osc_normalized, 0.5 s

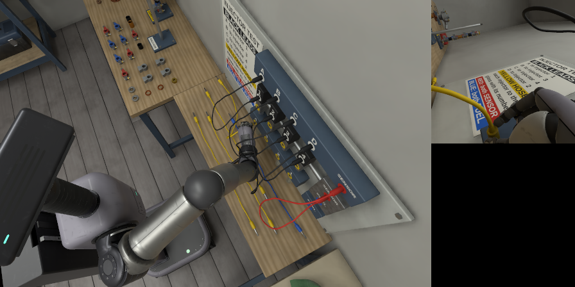R 576 105 952, 55 53 -64, 7 74 67, 8, tips 10 24 105, 13 53 106, 5 37 53, -9 36 47. Base. Camera 341 -254 1819, 10 38 -92, 89 -44 -8

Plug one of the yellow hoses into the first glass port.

[-0.051, 0.009, -0.014, -0.027, -0.329, -0.288, 0.77, 0.006, 0.014, 0.000, 0.000, -0.007, 0.000, 0.000, -0.003, 0.027, 0.005, -0.012, 0.034, 0.000, 0.000, 0.000]
